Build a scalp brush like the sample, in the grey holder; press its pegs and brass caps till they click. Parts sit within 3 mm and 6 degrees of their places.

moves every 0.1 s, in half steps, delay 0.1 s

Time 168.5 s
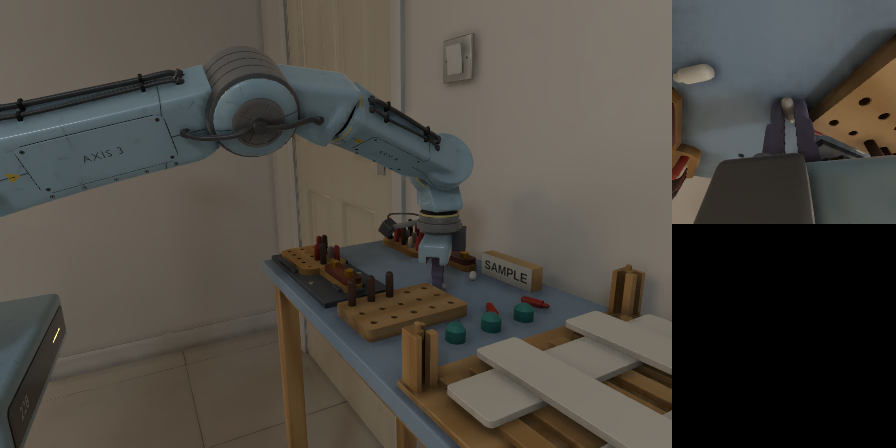C513 R541569420500600500467500406011e477493377

R500480500
R499468502
R497460503e496480492
R490466509500508500500e496478494
R479482516500520500500e491474501
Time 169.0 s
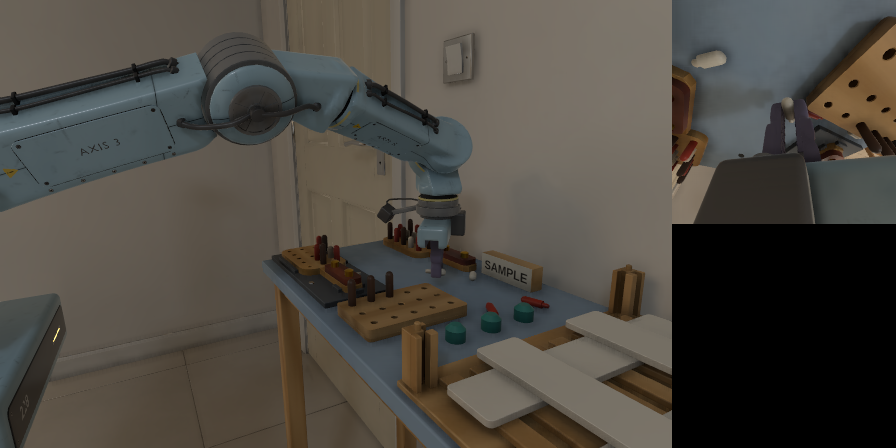C513 R540561421500600500464500407011e476488376

R466498528500526500500
R460500534500532500500
R457500535500536500500
R457500535500536500500
R457508535500534500500
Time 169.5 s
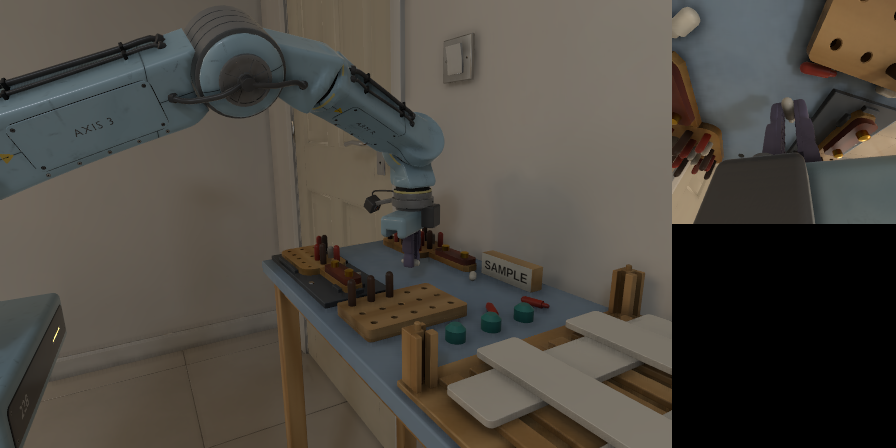C513 R529561430500600500438500422011e472480379

R460520534500532500500
R469530527500526500500
R481534516500516500500
R492530505500508500500
R497520501
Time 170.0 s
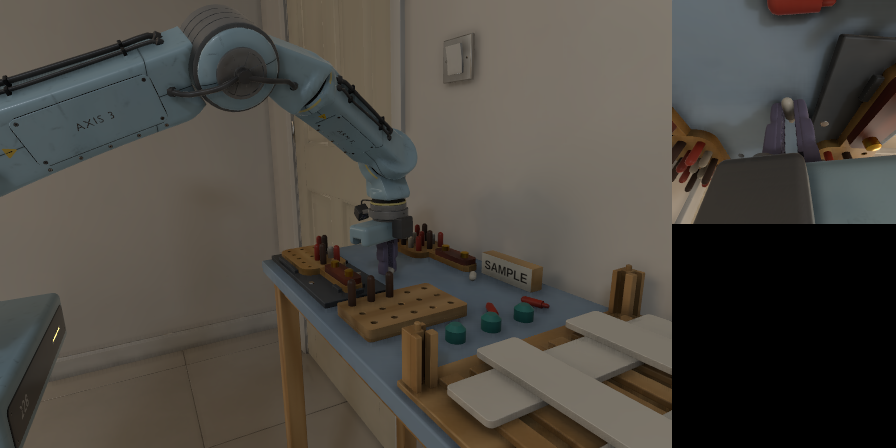C513 R522568436500600500423500436011e471481384

R499510502
hold
hold
hold
R500502500500500500510
R500502500500500500508
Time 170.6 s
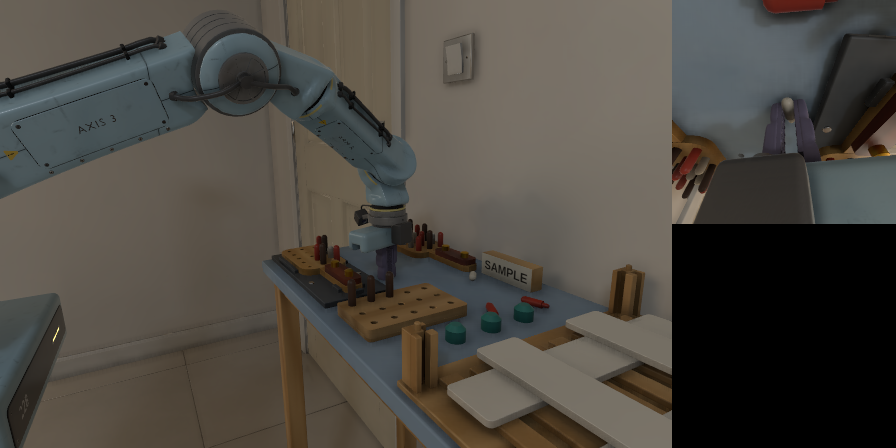C513 R522569436500600500423500436012e471481384

hold
hold
R500494500
R502480501
R501460492
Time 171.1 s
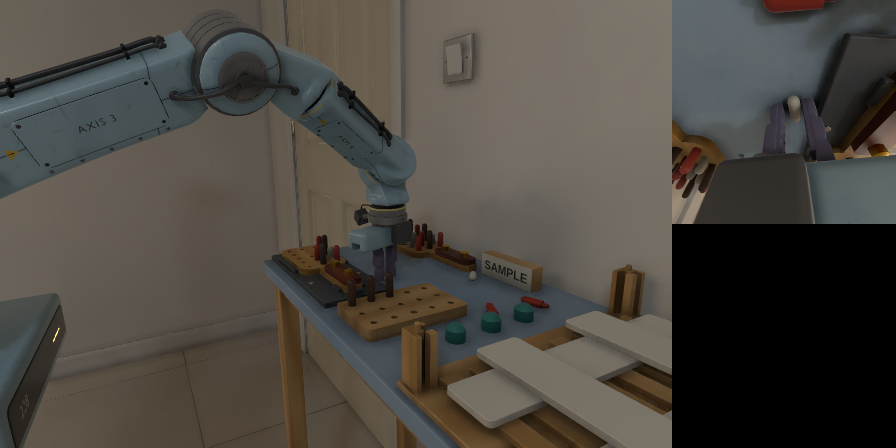C513 R522566436500600500423500436019e470480384

R498438476e492456469
R497430452
R496436430
R493452416
R493470405
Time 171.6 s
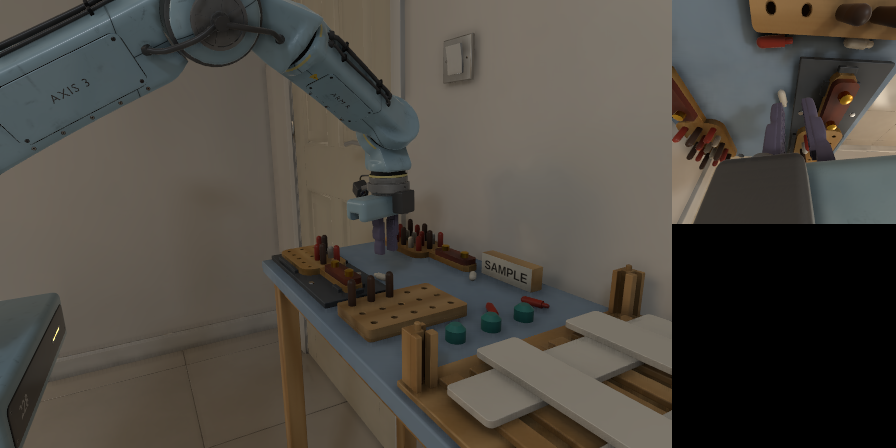C513 R521551421500600500423500436019e467465371

R494490412
R495504428
R497512456
R499514480
R500512496
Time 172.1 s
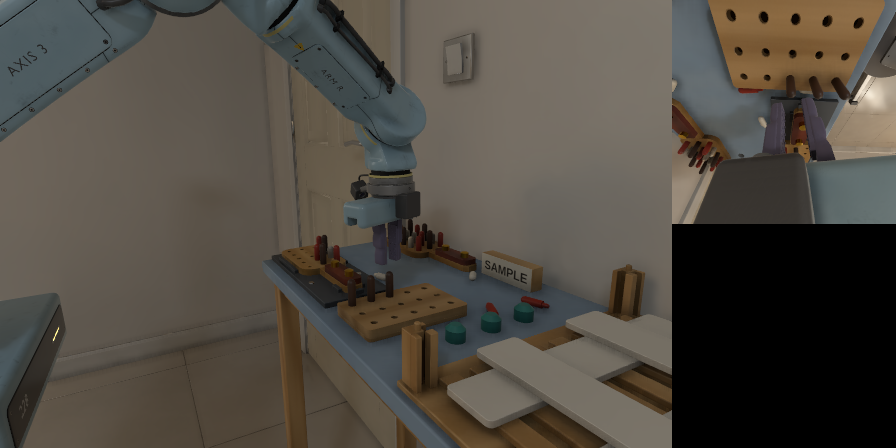C513 R520552405500600500423500436019e465460360

hold
hold
hold
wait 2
R500510500
R500520500500502500500
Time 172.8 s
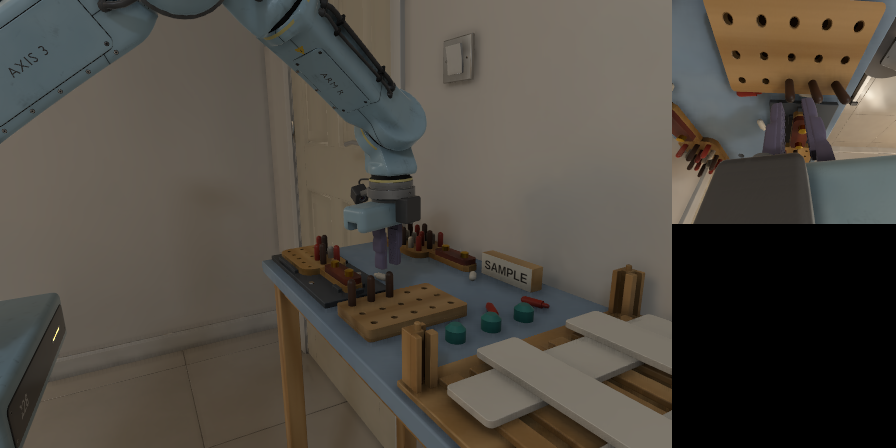C513 R520553405500600500423500436019e466460360

R500526500e510518495
R500524500e510518495
R498520499e507512498
R498514499e504504500
Re502502501
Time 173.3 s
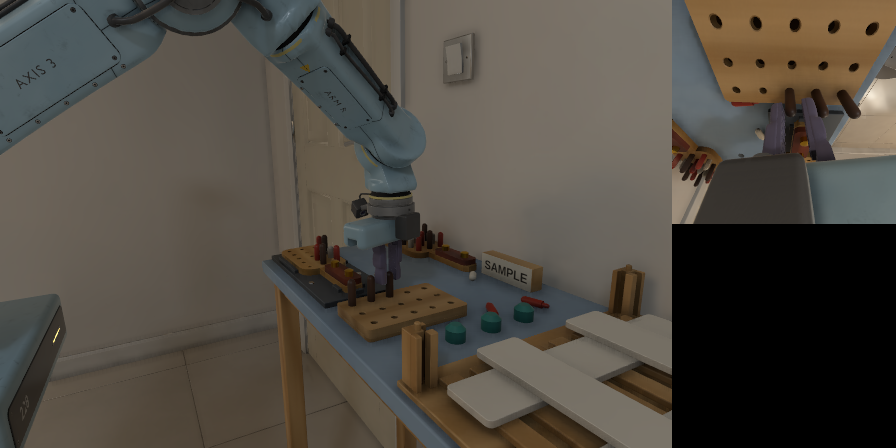C513 R519559405500600500423500436019e468464360

R501502498
hold
hold
R500500500500500500482
hold
hold
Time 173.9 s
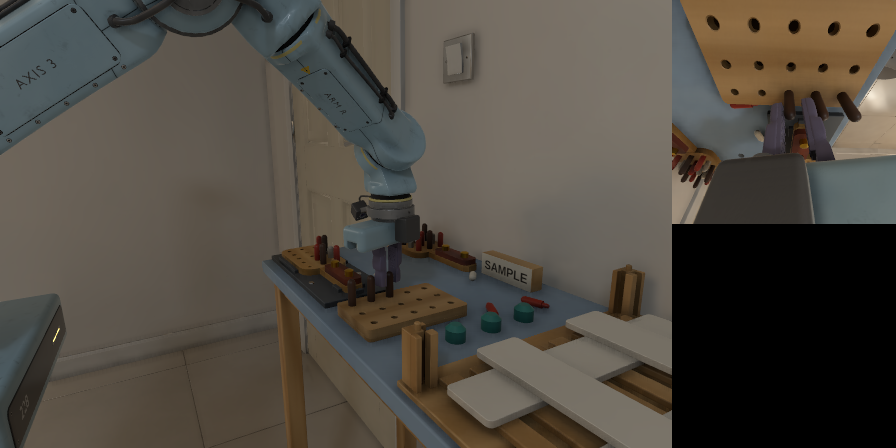C513 R519559405500600500423500436011e468464360

hold
hold
hold
R500492500
R500480500
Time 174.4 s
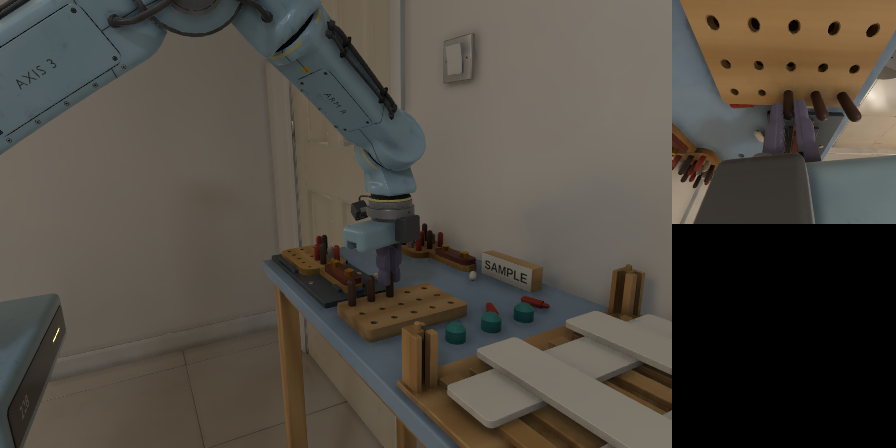C513 R519559405500600500423500436010e468463360

R494460511
R484440530
R476434553
R467440571
R461460582
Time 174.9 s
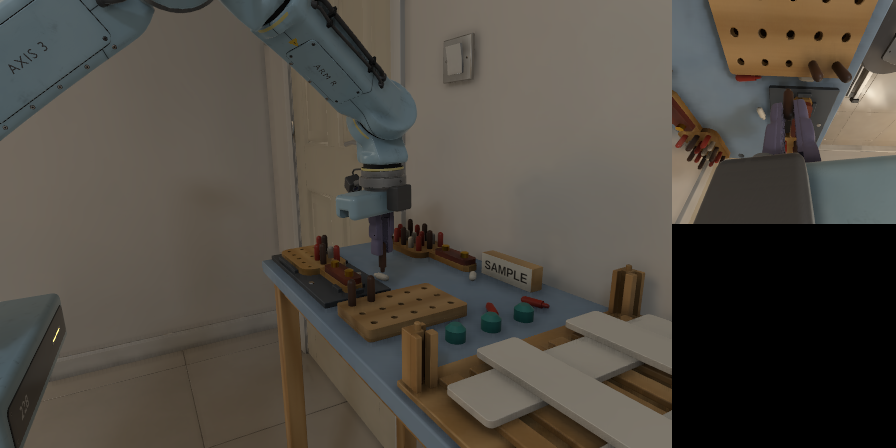C513 R516545413500600500423500436010e462456366

R458480589e487498546
R458492591
R458498591
R456500595
R457502593
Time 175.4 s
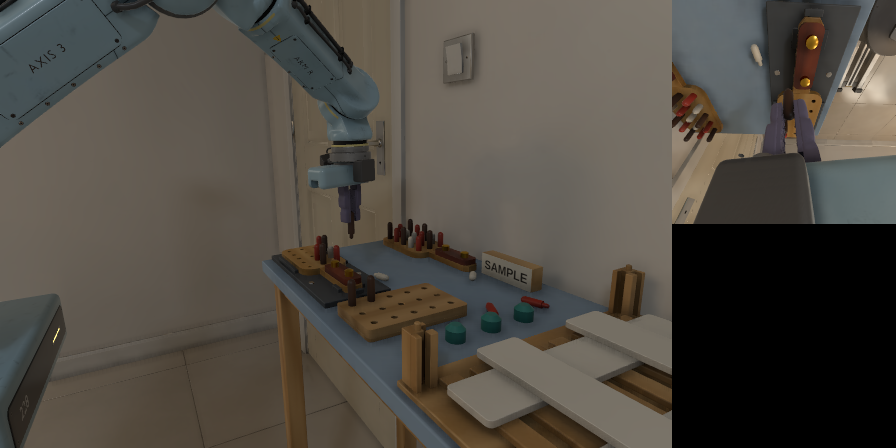C513 R504541438500600500423500436010e458457381

R457500593
R454500594e487522559
R458506591
R460516585
R465530572
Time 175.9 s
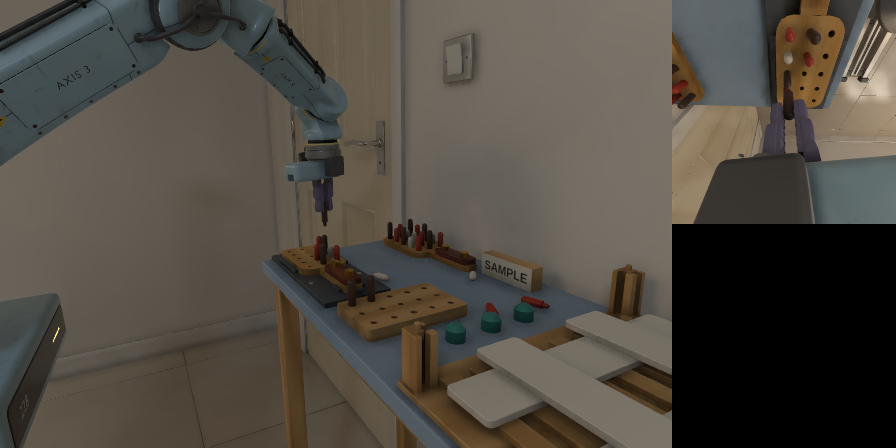C513 R492542463500600500423500436010e454464399

R479548545
R492552522
R497538507
R497520501
R498508499
